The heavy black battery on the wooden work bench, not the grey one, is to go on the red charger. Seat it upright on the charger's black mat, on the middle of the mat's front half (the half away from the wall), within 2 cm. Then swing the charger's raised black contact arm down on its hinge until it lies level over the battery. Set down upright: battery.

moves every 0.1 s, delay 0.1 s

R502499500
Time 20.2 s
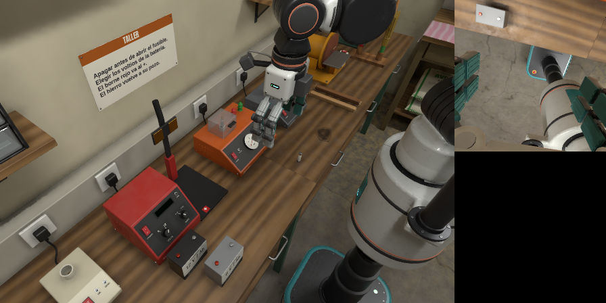C546 R527611377500600500559500581120e638505389

R500501502
R496505504
R490513507
R483521509
R476529509
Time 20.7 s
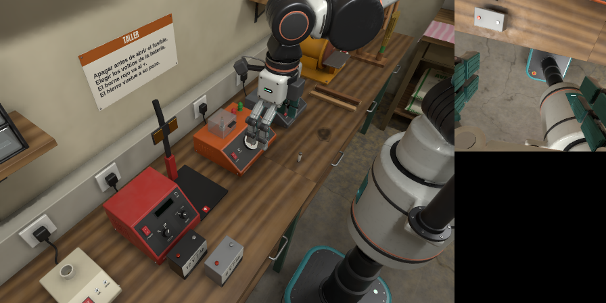C546 R522618380500600500559500581120e629505388

R470536506
R467541501
R467543496
R468543491
R468542487
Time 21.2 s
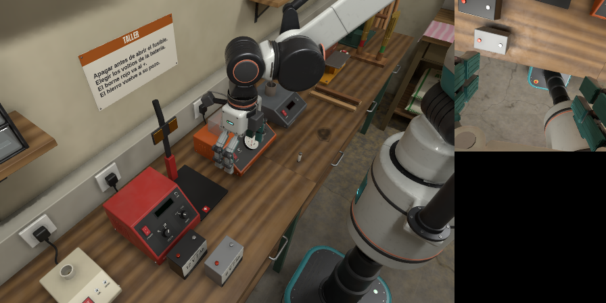C546 R503641379501600500559500581120e598512386

R468541484
R469541481
R470541479
R470540477
R470540475
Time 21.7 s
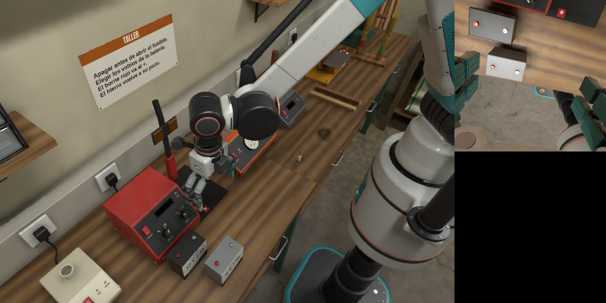C546 R485666368501600500559499581120e571528380

R471540474
R474541476
R477543479
R483541484
R490537490
